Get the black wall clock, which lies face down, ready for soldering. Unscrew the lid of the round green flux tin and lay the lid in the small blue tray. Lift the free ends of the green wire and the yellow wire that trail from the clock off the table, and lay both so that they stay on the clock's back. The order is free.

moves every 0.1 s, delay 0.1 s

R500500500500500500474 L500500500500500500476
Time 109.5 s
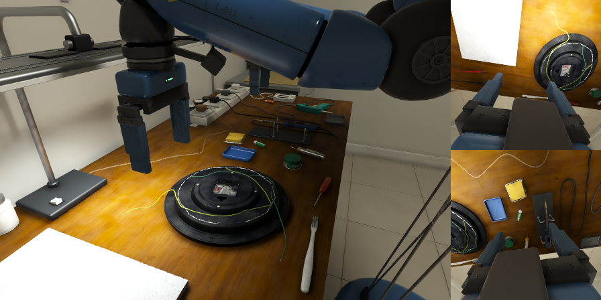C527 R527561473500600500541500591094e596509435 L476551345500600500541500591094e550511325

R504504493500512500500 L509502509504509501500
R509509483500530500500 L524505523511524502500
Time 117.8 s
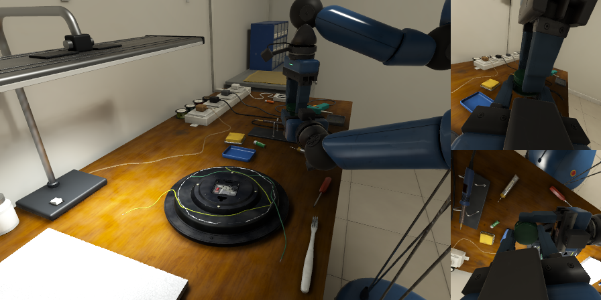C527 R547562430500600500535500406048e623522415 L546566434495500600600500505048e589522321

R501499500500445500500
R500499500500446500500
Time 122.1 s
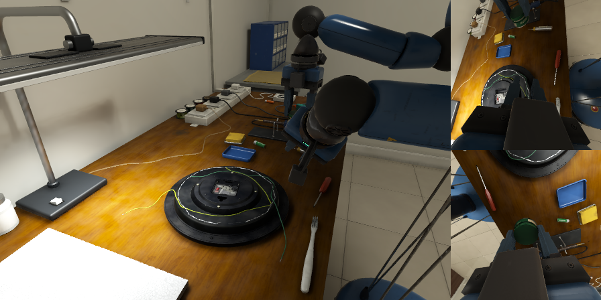C527 R549568431500600500416500555048e626522414 L537569379498571571576547456026e611521306

L490500465472500498500
L489499462473496497500
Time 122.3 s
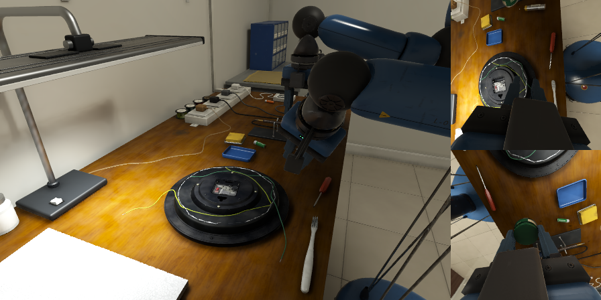C527 R549568431500600500416500555048e626522414 L534569372498584554575537445026e608522307

L488498460473491496500
L487497458474486495500
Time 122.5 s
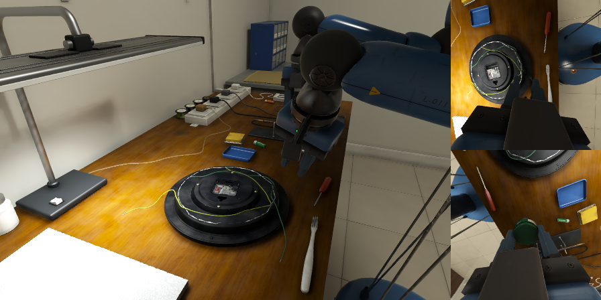C527 R549568431500600500416500555048e626522414 L532569364499593536577524441026e605522308

L487496455475482495500
L489497464481484497500
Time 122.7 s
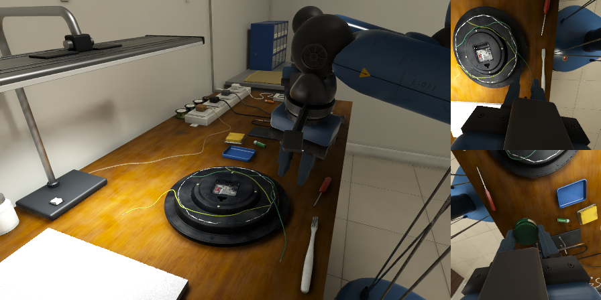C527 R549568431500600500416500555048e626522414 L529568354499598518583511446026e601523310

L494498483491492499500
L499499496497498499500
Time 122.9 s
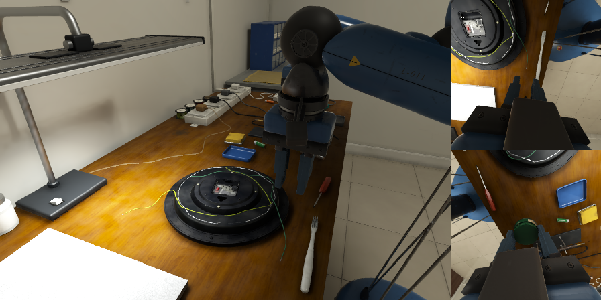C527 R549568431500600500416500555048e626522414 L526568346500600503590502456026e598523312

hold
hold
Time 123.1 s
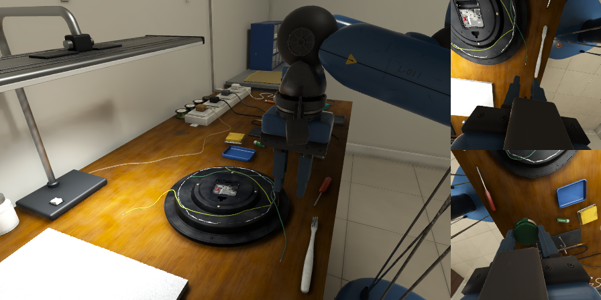C527 R549568431500600500416500555048e626522414 L526568345500600500591500458026e597523312

R500501500 L500501500
R500506500e499506500 L500506500e500507500
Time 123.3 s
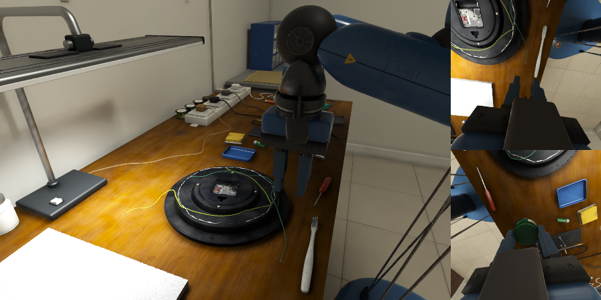C527 R549568431500600500416500555048e626522414 L526568345500600500591500458026e597523312

R500513500e499514500 L500513500e500514500
R500519500e500519500 L500520500e501519500
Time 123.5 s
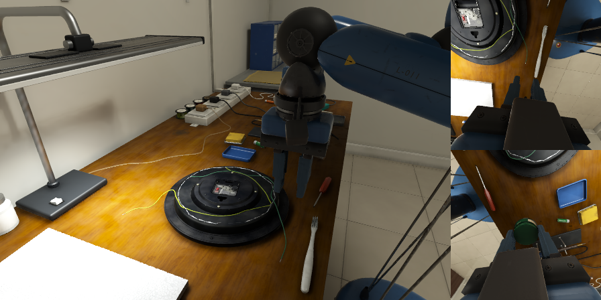C527 R549569431500600500416500555048e626523414 L526569345500600500590500457026e597524312

R500524500e500520500 L499524500e501520500
R500524500e500520500 L500524500e501520500
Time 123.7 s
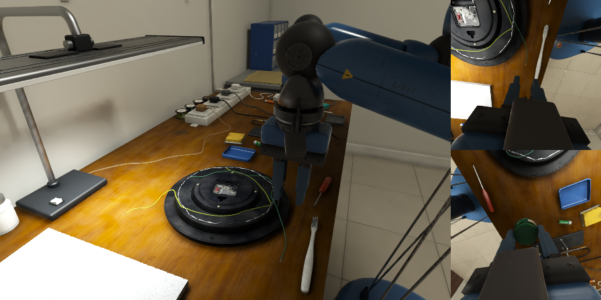C527 R549573431500600500416500555048e626527414 L526573345500600500590500457026e597528312

R500520500e500520500 L500520500e501520500
R500518500e500520500 L500519500e500520500
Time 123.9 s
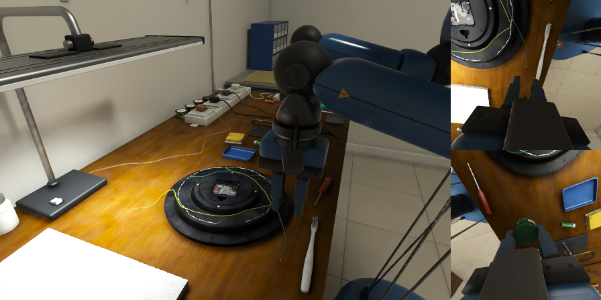C527 R549579431500600500416500555048e626532414 L526579345500600500590500457026e597533312

R500519500e500520500 L500519500e500520500
R500520500e500520500 L500520500e501520500
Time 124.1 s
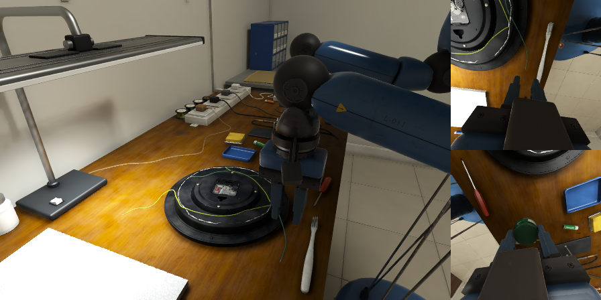C527 R549583431500600500416500555048e626536414 L526583345500600500590500457026e597537312

R500519500e500520500 L500519500e501520500
R500519500e500520500 L500519500e501520500
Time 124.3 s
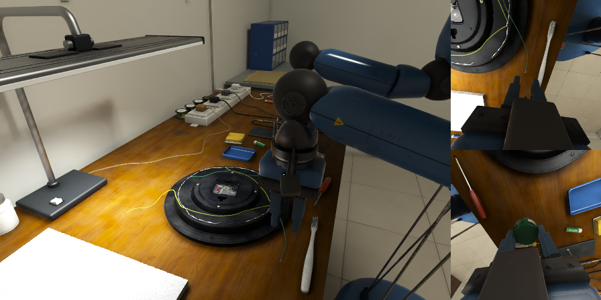C527 R549588431500600500416500555048e626541414 L526588345500600500590500457026e597541312

R500519500e500520500 L500519500e501520500
R500519500e500520500 L500519500e500520500
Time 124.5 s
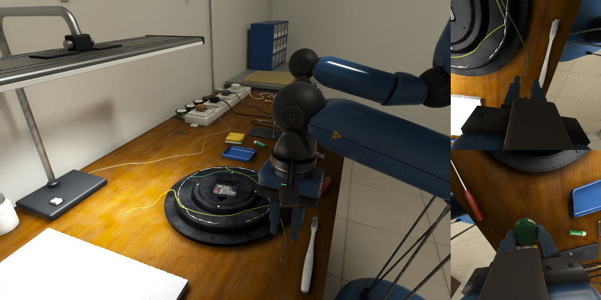C527 R549592431500600500416500555048e626545414 L526592345500600500590500457026e597546312

R500517500e499520500 L500517500e500520500
R500511500e499519500 L500512500e500519500
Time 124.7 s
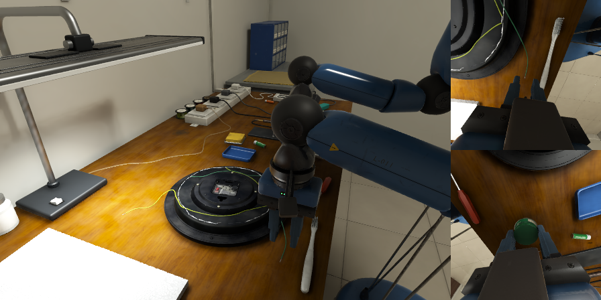C527 R549597431500600500416500555048e626549414 L526597345500600500590500457026e597550312

R500505500e499511500 L500505500e500511500
hold
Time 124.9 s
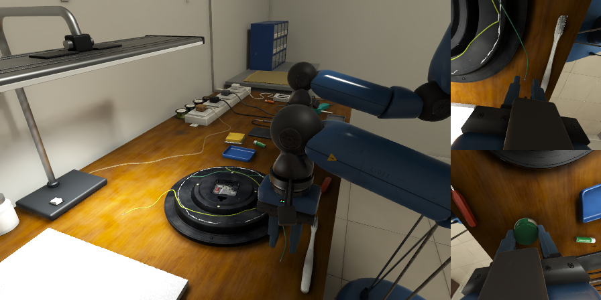C527 R549600431500600500416500555048e626554414 L526600345500600500590500457026e597555312

hold
R501500500
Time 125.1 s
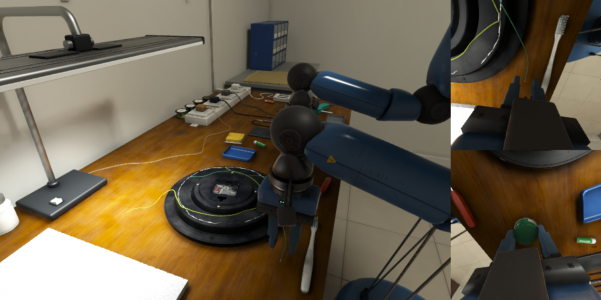C527 R549600431500600500416500555048e626555414 L526600345500600500590500457026e597555312

hold
hold
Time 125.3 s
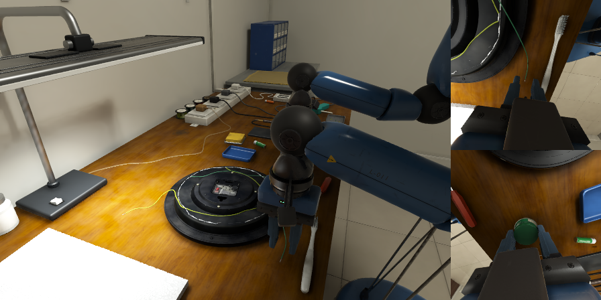C527 R549600431500600500416500555048e626554414 L526600345500600500590500457026e597555312

R500504500
R500507499
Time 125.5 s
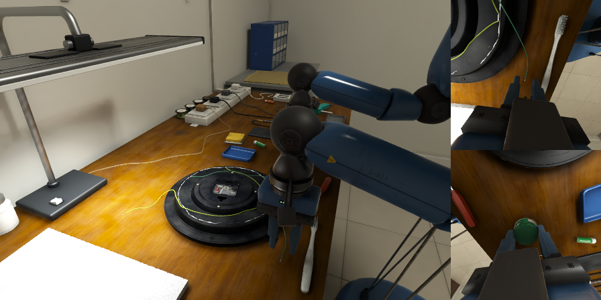C527 R549600431500600500416500555048e626554414 L526600345500600500590500457026e597555312

R500508499
R500507500500496500500
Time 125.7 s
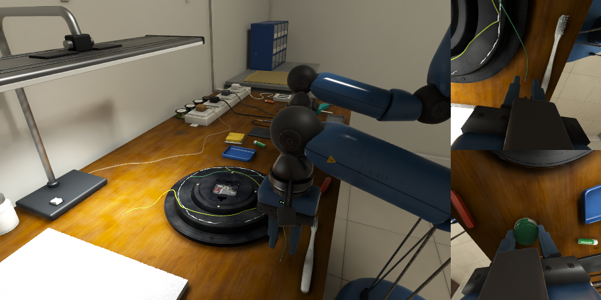C527 R549602431500600500416500555048e626554414 L526600345500600500590500457026e597555312

R500508500500477500500
R500508500500457500500
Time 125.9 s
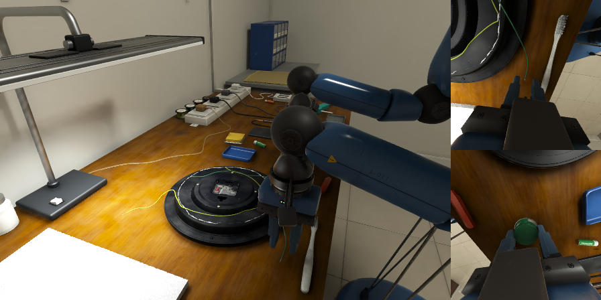C527 R549602431500600500415500553048e626554414 L526600345500600500590500457026e597555312

R500508500500448500500
R501508500500446500500
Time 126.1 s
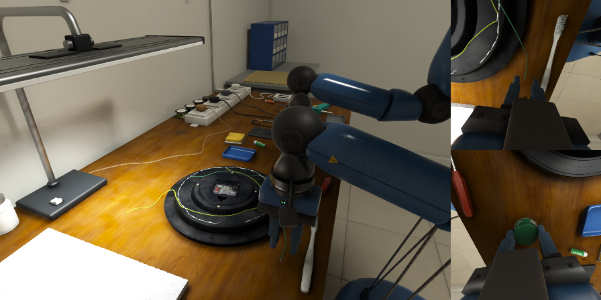C527 R549602431500600500403500525048e626554414 L526600345500600500590500457026e597555312

R501508500500445500500
R501508501500445500500
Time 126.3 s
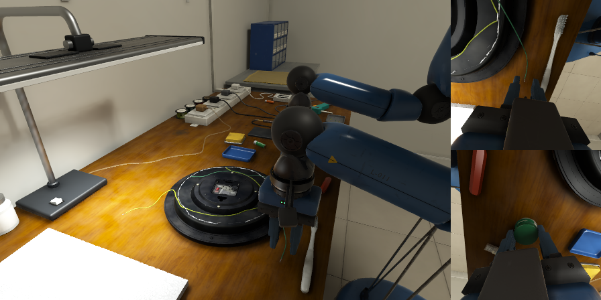C527 R549602431500600500401500485048e626554414 L526600345500600500590500457026e597555312

R501508501500445500500
R501507501500449500500
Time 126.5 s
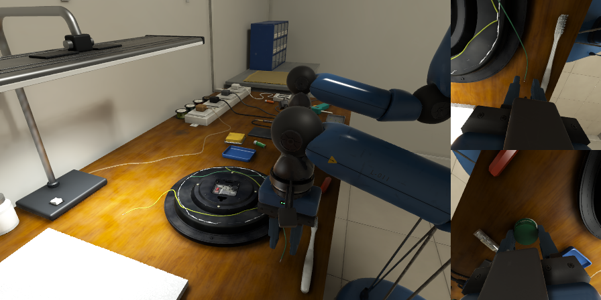C527 R549602431500600500416500446048e626554414 L526600345500600500590500457026e597555312

R501502501500468500500
R501495500500488500500
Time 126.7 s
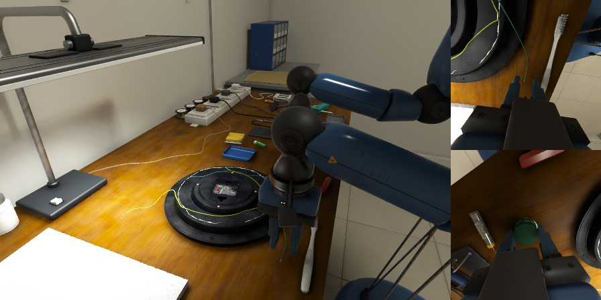C527 R549602431500600500442500419048e625554414 L526600345500600500590500457026e597555312

R500484500
R500475500
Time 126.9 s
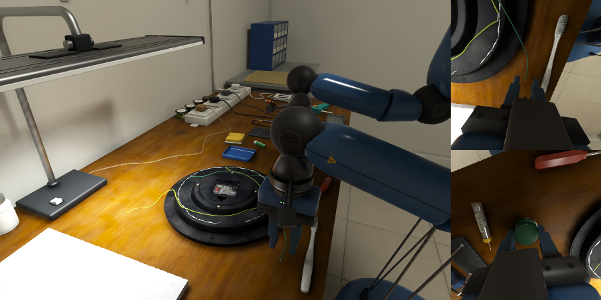C527 R549601431500600500451500413048e626555414 L526600345500600500590500457026e597555312

R500482500
hold
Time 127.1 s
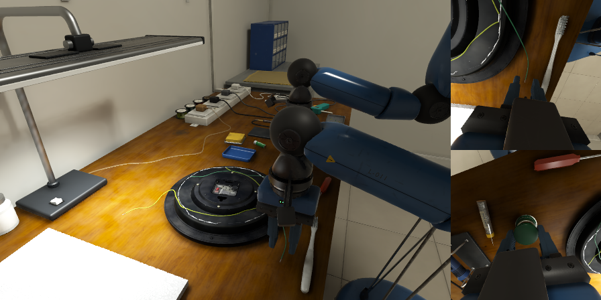C527 R549596431500600500451500413048e625554415 L526600345500600500590500457026e597555312

hold
hold
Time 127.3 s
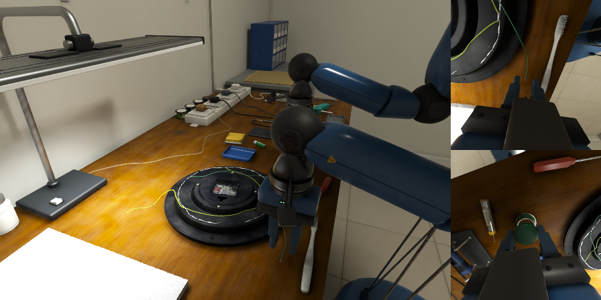C527 R549594431500600500451500413048e624554415 L526600345500600500590500457026e597555312

hold
R483499506500517500500
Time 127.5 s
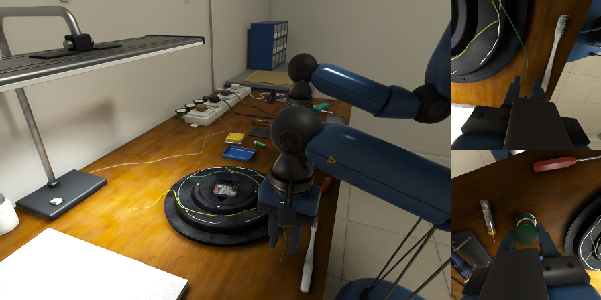C527 R549594431500600500451500413048e624554415 L526600345500600500590500457026e597555312

R466498513500535500500
R458497516500542500500
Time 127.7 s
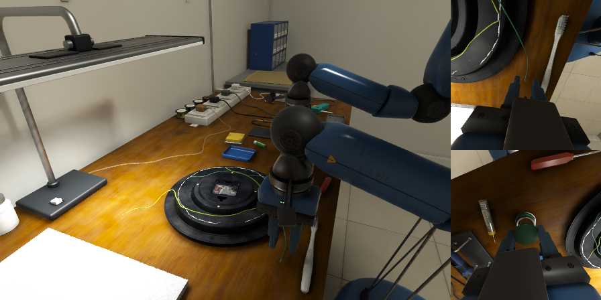C527 R546594432500600500442500418048e622554415 L526600345500600500590500457026e597555312

R458498517500542501500
R458497516500541501500
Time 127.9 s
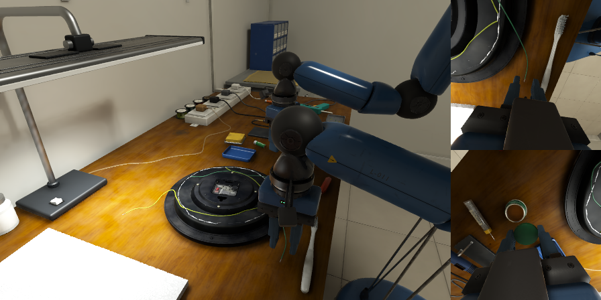C527 R537594436501600500419500441048e612551418 L526600345500600500590500457026e597555312

R459496516501541500500
R461497515501542500500
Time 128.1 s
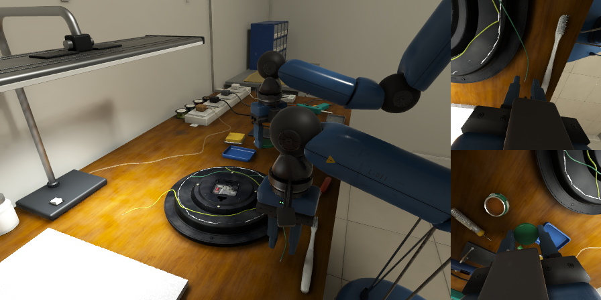C527 R528593440500600499405500469048e604548421 L526600345500600500590500457026e597555312

R464500514500541501500
R471510512500536501500
